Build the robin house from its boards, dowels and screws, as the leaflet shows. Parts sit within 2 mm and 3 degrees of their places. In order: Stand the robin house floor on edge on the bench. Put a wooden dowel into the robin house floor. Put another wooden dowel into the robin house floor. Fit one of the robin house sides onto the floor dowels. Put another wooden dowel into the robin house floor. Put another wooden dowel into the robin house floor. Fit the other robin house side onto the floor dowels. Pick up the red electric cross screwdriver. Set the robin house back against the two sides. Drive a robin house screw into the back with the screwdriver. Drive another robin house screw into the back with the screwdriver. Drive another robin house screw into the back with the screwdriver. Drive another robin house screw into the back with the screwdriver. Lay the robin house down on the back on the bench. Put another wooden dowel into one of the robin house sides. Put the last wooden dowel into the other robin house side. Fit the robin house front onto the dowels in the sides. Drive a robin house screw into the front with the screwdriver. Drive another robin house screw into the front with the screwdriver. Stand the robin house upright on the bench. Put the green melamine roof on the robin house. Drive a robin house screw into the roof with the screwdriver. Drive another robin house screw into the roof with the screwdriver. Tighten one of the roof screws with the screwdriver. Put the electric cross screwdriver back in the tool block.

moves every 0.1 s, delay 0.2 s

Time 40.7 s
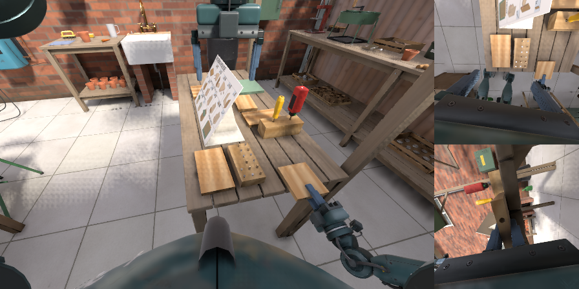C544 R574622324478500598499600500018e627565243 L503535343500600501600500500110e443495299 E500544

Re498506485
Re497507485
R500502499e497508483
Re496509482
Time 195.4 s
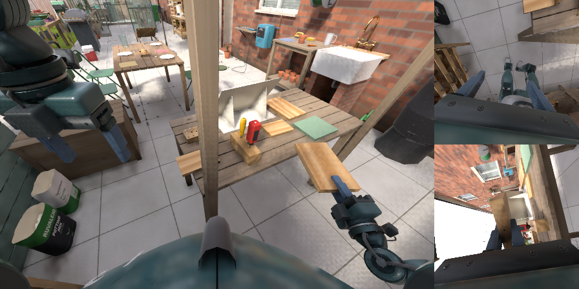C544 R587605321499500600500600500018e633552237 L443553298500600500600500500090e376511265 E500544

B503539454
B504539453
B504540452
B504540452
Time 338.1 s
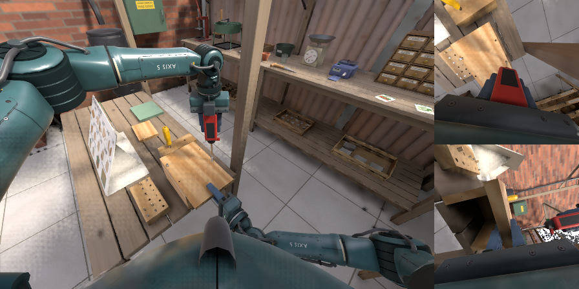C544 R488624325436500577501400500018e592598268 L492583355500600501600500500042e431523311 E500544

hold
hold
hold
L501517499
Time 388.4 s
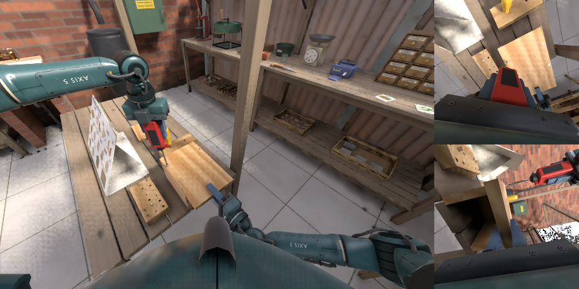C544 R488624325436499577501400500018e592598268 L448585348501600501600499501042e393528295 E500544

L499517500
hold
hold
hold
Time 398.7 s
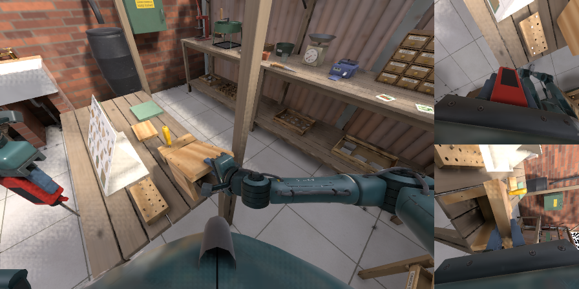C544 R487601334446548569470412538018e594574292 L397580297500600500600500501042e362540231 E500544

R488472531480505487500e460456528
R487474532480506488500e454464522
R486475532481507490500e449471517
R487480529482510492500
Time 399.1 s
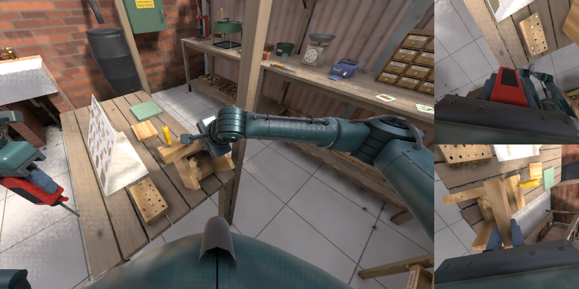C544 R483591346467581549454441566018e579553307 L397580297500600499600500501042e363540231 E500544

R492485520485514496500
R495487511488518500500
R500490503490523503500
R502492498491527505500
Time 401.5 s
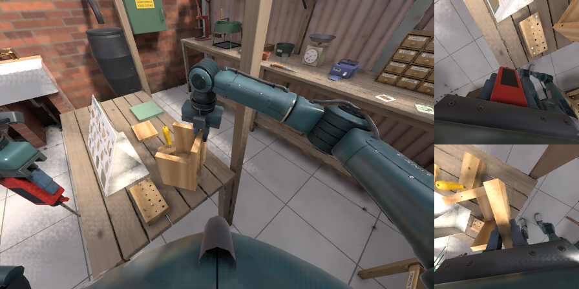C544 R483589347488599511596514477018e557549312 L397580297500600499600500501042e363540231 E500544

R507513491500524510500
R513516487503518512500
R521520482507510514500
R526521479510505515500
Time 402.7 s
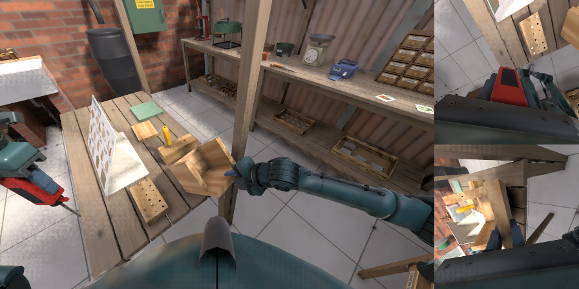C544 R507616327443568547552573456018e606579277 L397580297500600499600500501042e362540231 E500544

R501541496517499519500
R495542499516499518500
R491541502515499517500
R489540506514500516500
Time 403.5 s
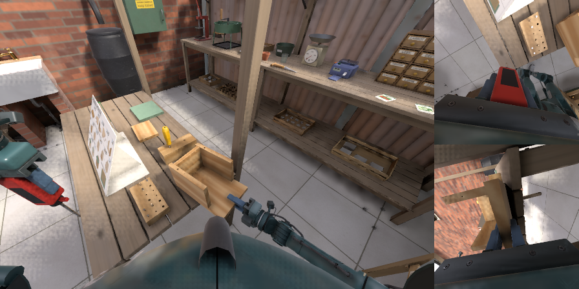C544 R506649327422508562506600495018e592606241 L397580297500600499600500501042e362540231 E500544

R497508502503500503500
R498504501
hold
R499501500
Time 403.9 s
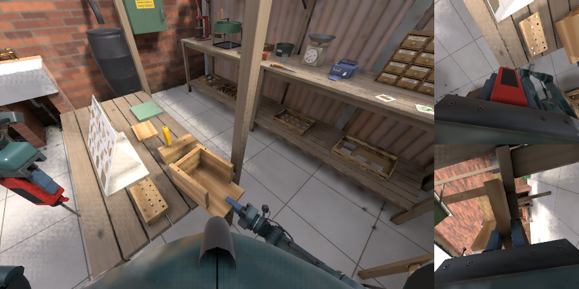C544 R505654328422498563498600501018e581611242 L397580297500600500600500501042e362540231 E500544

hold
hold
R498502501
R498503501500499499500
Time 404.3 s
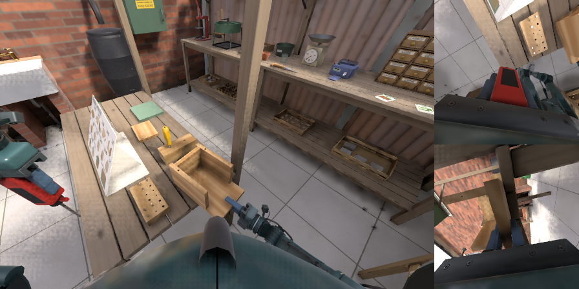C544 R505654328423498563499600501018e581611242 L397580297500600500600500501042e362540232 E500544

R498503501
hold
hold
R500499500501500501500
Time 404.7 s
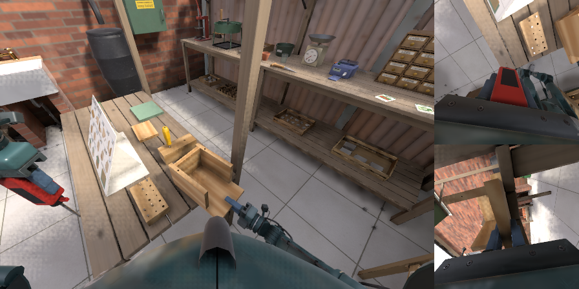C544 R504654329422498563499600501018e581611243 L397580297500600500600500501042e362540232 E500544

hold
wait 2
R500499500
hold
hold
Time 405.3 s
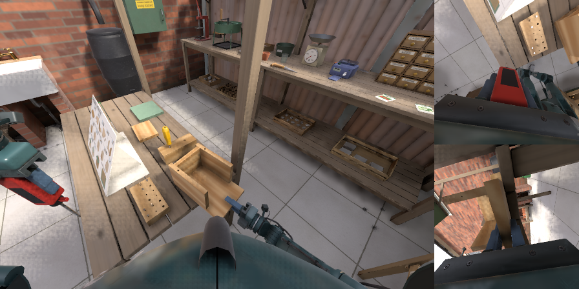C544 R504654329422499563499600501018e581611243 L397580297500600499600500501042e362540231 E500544

hold
R500500500500500500527
hold
hold
hold
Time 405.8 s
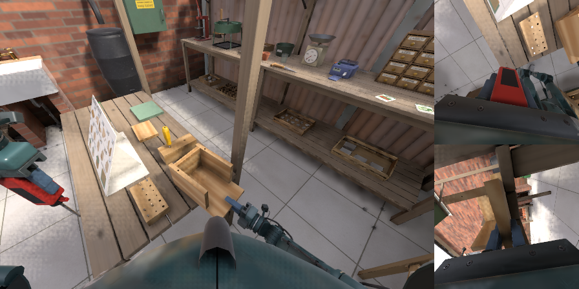C544 R504654329422499563499600501023e582611243 L397580297500600500600500501042e363540231 E500544

hold
hold
R501501499
R503502497499500499500
R507504493498500498500
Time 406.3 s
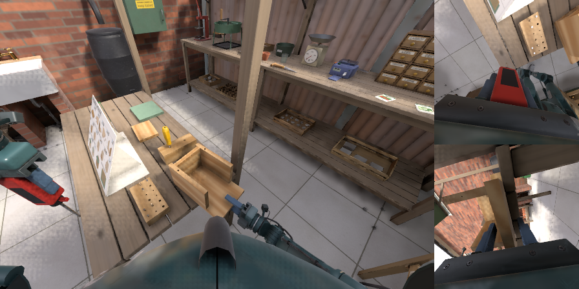C544 R504654329422499563499600501045e581611243 L397580297500600499600500501042e363540231 E500544

R514502487
R520500483
R523500481
R523497484500501498479
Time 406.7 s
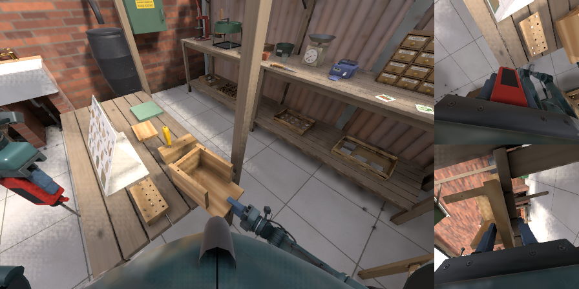C544 R507655326422501563501600499045e584610241 L397580297500600499600500501042e363540231 E500544

R521486493497502488500
R518475502494503477500
R514469507492501472500
R510470509492499472500
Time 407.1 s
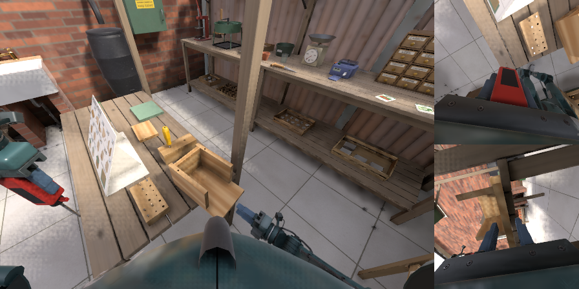C544 R517653320423508564507600497032e594605234 L397580297500600499600500501042e363540231 E500544

R509471511493497472500e540453552
R510473510492495471500e529453555
R510476507491492471500e517458550
R509476505491490472500e508463546
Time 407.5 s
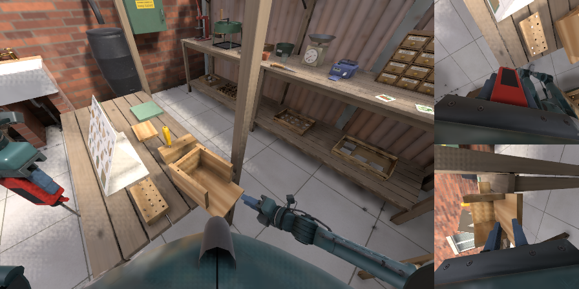C544 R521640323434544561547588487024e613589246 L397580297500600499600500501042e362540231 E500544

R509475506491488473500e501468544
R509474506490487473500
R508475505489485474500
R508475505488485475500
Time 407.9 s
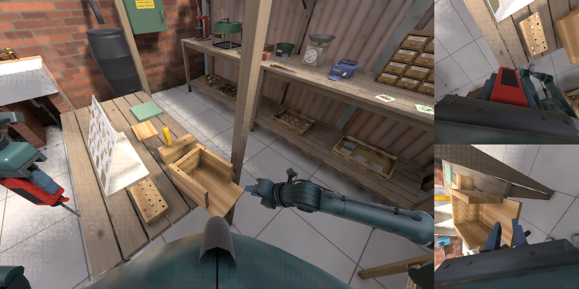C544 R526631325452575546580559487024e617573265 L397580297500600499600500501042e362540232 E500544

R509475505486485476500
R508476503485486478500
R508478502484487481500
R507481501485489484500
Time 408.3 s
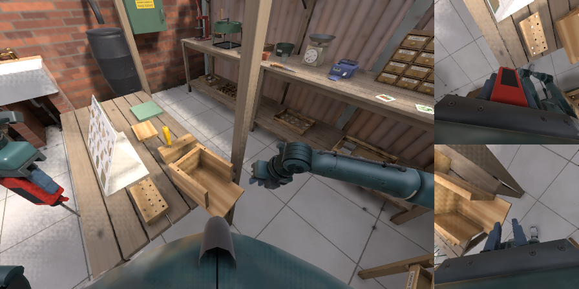C544 R530620327477594524597524500024e611564282 L397580297500600500600500501042e363540232 E500544

R505486501488492488500
R503492500492495492500
R502496500
hold
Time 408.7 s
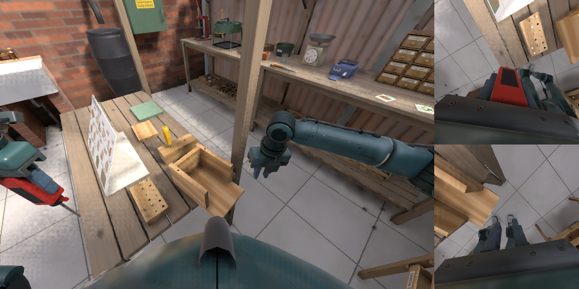C544 R534613328498600502599502514024e602558293 L397580297500600500600500501042e363540231 E500544

hold
hold
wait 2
R500501501
hold
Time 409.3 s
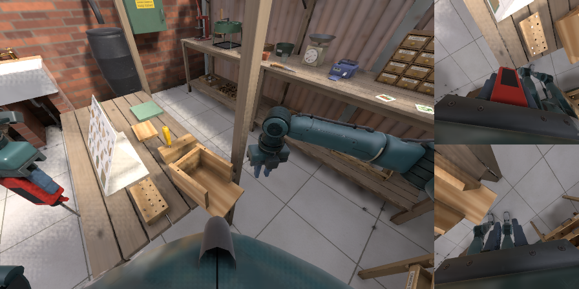C544 R534612328502600499599499516024e601558295 L397580297500600499600500501042e363540232 E500544

hold
hold
B497502505
B489507519
B479514537
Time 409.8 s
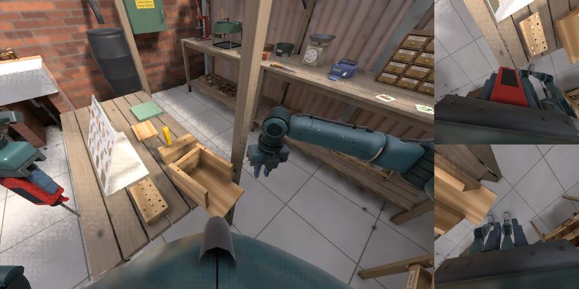C544 R534612328502600499599499516024e600558295 L397580297500600499600500501042e363540232 E500544

L498499497501500499500 B470519552
B466521557
B468519552
B477514540
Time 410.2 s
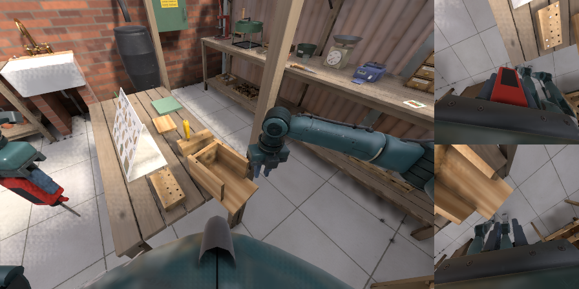C544 R534612328502600498599499516024e604558294 L397580297501600500600499501042e364540236 E500544

B488507521
B498504509
B503507510
B505515522
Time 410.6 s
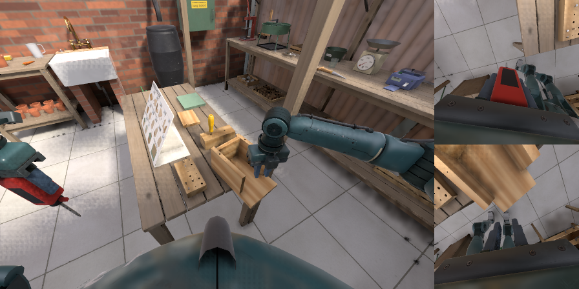C544 R534612328502600499599498516024e601558295 L398580297501600500600499501042e363541232 E500544

B505522533
B506528541
B506533547
B506535550
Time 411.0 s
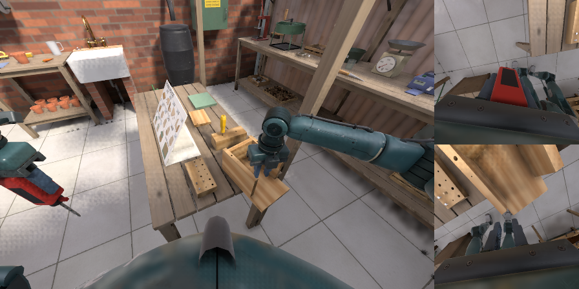C544 R534612328502600499599499516024e603558293 L397580297500600500600500501042e364540233 E500544

B506535550
B506533549
B506530544
B505525537
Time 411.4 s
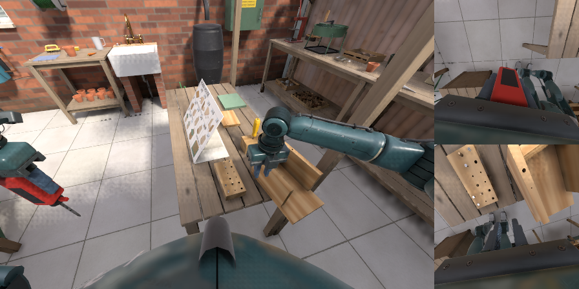C544 R534612328502600499599499516024e604558292 L397580297501600500600499501042e365541233 E500544

B504519528
B503511518
hold
hold
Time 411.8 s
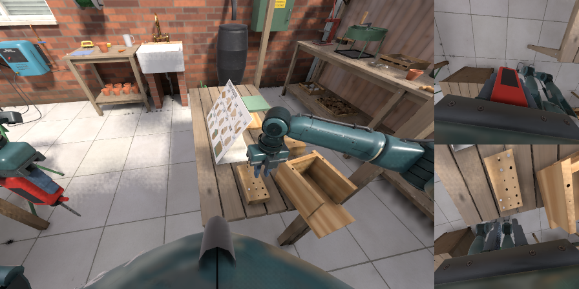C544 R534612328502600498599498516024e602558294 L398580297501600500600499501042e364541232 E500544

hold
L500499500
hold
hold
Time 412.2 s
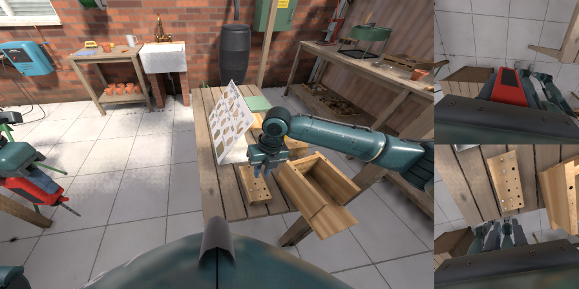C544 R534612328502600499599499516024e600558295 L397580297500600500600500501042e362541231 E500544

hold
R502506501
R503513503501499500500
R505524506501499501500
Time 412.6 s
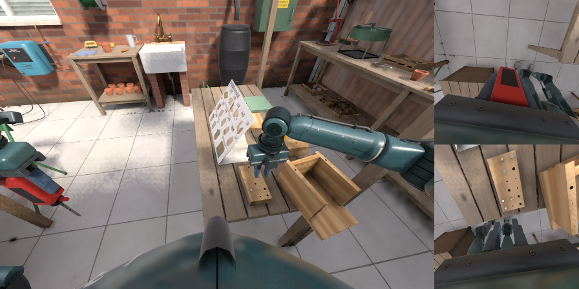C544 R534612328502600499599499516024e600558295 L397580297500600500600500501042e362541231 E500544

R507533509501499501500
R509541511
R509545511
R507541509
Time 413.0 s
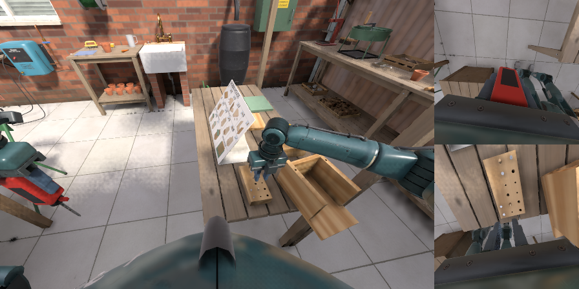C544 R536623331501600500599499517024e601561293 L397580297500600500600500501042e363541231 E500544

R506534506
R504523504
R502514502
R500506500
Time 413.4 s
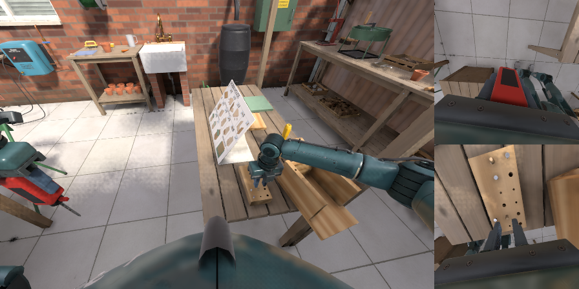C544 R539639335501600500599500517024e599568292 L397580297500600500600500501042e363541231 E500544

hold
hold
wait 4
R501499500
hold
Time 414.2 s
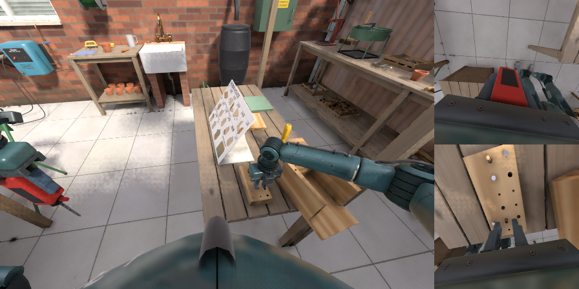C544 R539642335500600500599500517024e598570291 L397580297500600500600500501042e363541231 E500544

hold
hold
R500502500
R500504500500500501496
R499506500
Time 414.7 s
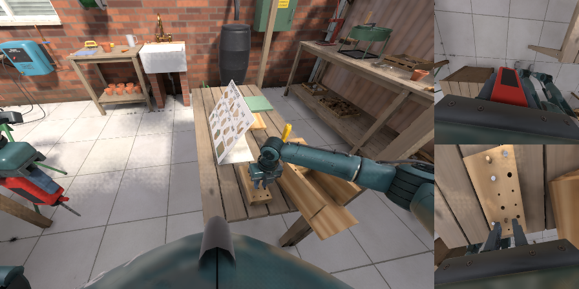C544 R539641335500600500599500517024e598570291 L397580297500600500600500501042e363541231 E500544

R500508500
R499509500e498500501
R500508499
R500505500
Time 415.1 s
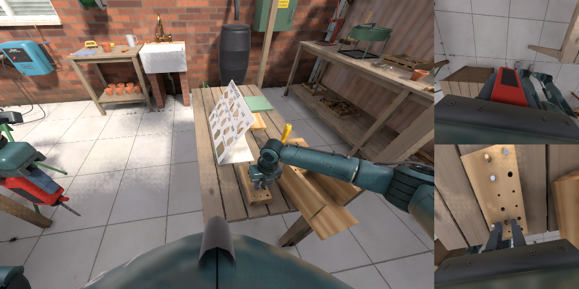C544 R539644335500600500599501517020e598571291 L397580297500600500600500501042e363541231 E500544

R500504500
R500502500
hold
R500500500500500500480
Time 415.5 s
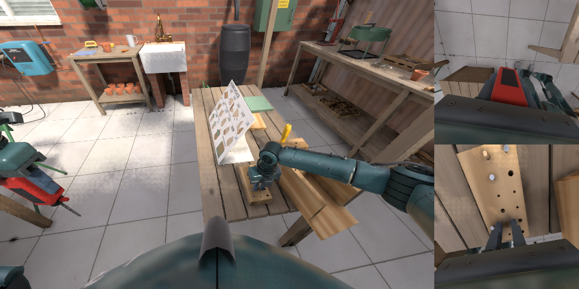C544 R539647335499600500599501517020e597571291 L397580297500600500600500501042e363541231 E500544

hold
R500500500
hold
hold
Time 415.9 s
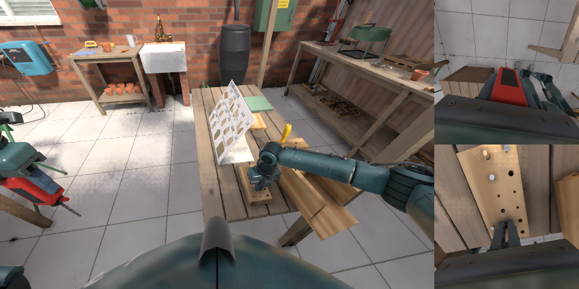C544 R539647335499600500599501517007e597571291 L397580297500600500600500501042e363541231 E500544

hold
R500495500
R500490500
R500484500
R503479501
R518467505501498499500
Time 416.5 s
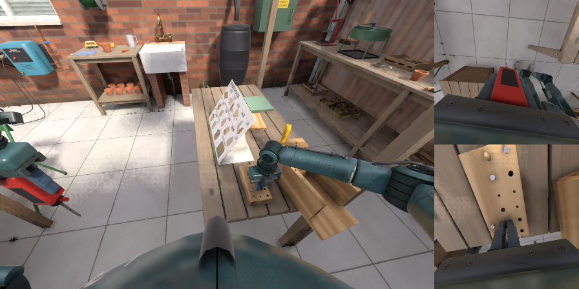C544 R539645335500600500599500517006e598570291 L397580297500600500600500501042e363541231 E500544

R535458508502497498500
R545457510501497497500
R548460511
R546463511500500499500
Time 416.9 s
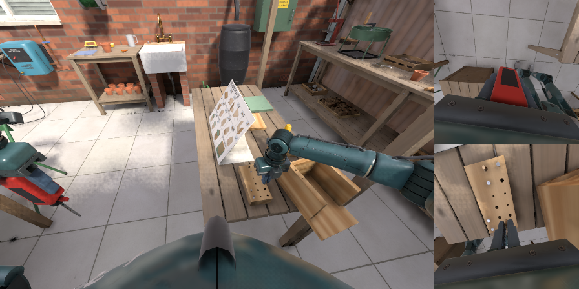C544 R546632337501600502598499519006e604564289 L397580297501600500600499501042e363541231 E500544

R541468509500502501500e519479486
R533477507499502502500
R525487505498503502500
R515496504
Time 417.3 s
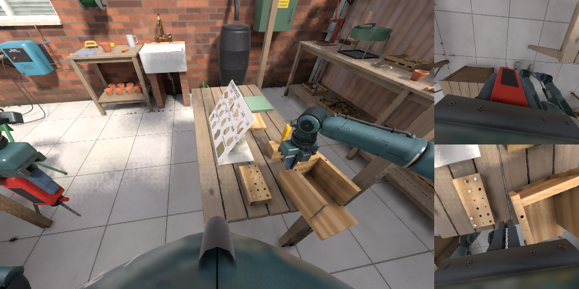C544 R565616341502600502598497520006e613555283 L397580297501600500600499501042e363541231 E500544

R507502502
R502503500
hold
hold
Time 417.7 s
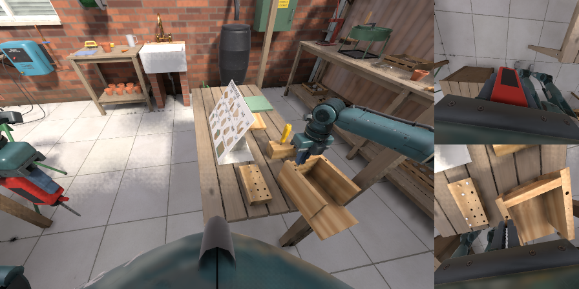C544 R572613343500600500599500517006e615553281 L397580297500600500600500501042e363540231 E500544

hold
R500500500500500501500
hold
R500500500
hold
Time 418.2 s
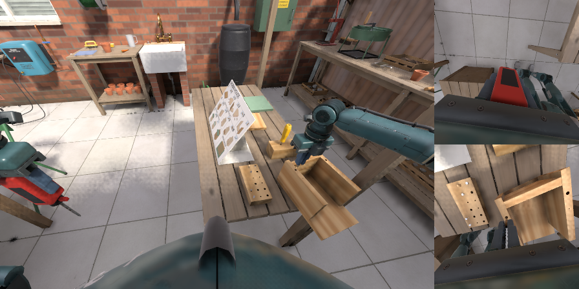C544 R573613343500600500599500517006e616553281 L397580297500600500600500501042e363540231 E500544

R500501500
R500502500
R500505500
R500507499
R500509499
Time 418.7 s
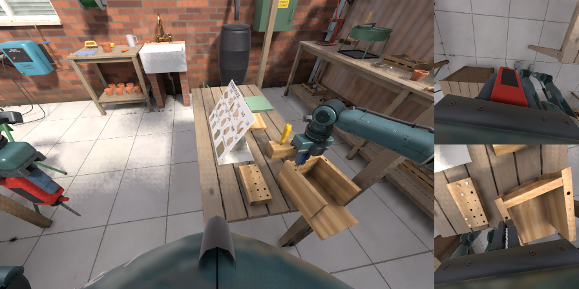C544 R573614343500600500599500517006e616553281 L397580297500600500600500501042e363540231 E500544

R500507499
R500505500
R500502500
hold
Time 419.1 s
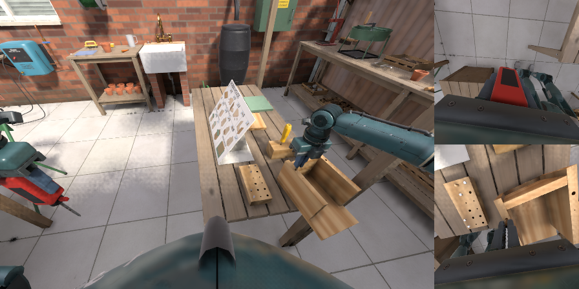C544 R572617343500600500599500517006e615554281 L397580297500600500600500501042e363540231 E500544

hold
R501502500
R501506499
R501509499
R500509500
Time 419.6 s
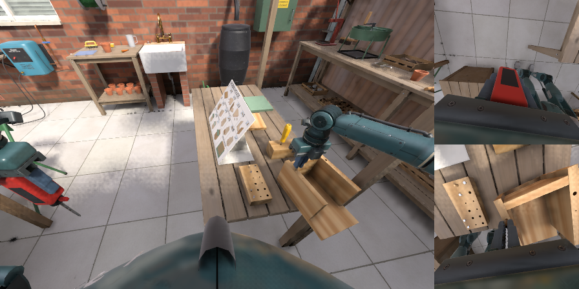C544 R573618343500600500599500517006e615554281 L397580297500600500600500501042e363541231 E500544

R501510499
R501510499
hold
R501508499
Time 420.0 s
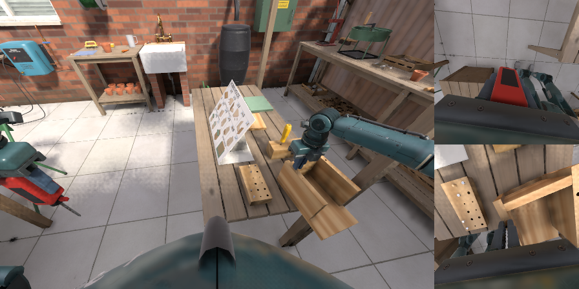C544 R573620343500600501599500517006e615555281 L397580297501600500600499501042e363541231 E500544

R501508499
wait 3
R501504499
R500502500500500500510
R500501500
hold
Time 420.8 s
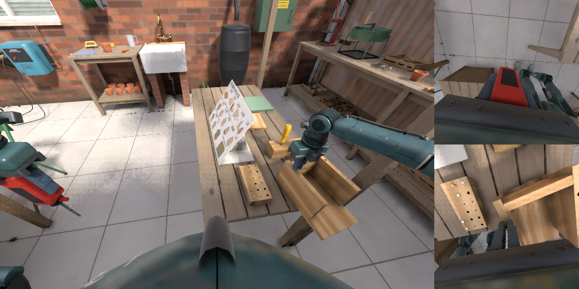C544 R573620343500600501599500517006e615555281 L397580297501600500600499501042e363541231 E500544

hold
R500498500
R500494500
R500490500
